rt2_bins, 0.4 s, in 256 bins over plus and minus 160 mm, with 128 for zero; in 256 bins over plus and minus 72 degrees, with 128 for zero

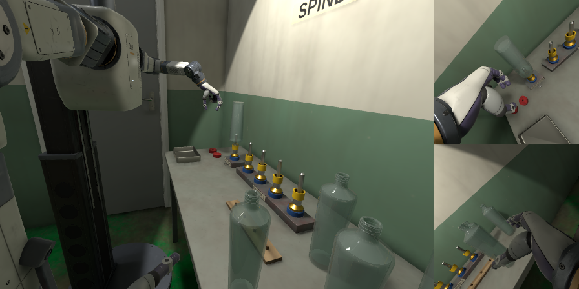R 317 -524 876, 78 61 -14, 62 -78 7, 96, tips 15 -12 123, 21 104 125, 4 107 126, -13 107 122, -28 104 103. L 440 339 1033, 0 0 -100, -100 0 0, 44, tips 16 -17 124, 24 -76 125, 6 -77 125, -10 -40 66, -21 -39 59. Base. Camera 304 -748 1166, 15 94 -30, 99 -15 4

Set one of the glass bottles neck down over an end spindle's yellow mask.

0 152 146 112 139 123 123 0 128 128 128 128 128 128 128 128 128 128 128 128 128 128 128 128 128 128 128 128 128 137 128 128 128 128 128 128 128 128 128 128 128 128 128 128 128 128 128 128
